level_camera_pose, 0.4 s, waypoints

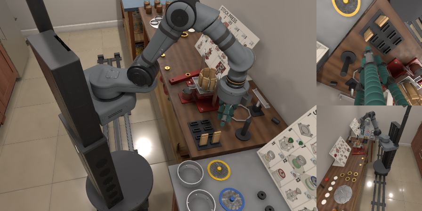R 260 718 610, 0 100 1, -99 0 -14, 26. Base. Camera 1648, -1 72 69, 100 1 0
R565680403500600501401500486026 B500500500

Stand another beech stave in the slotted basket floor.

R562685396500600500402500480026
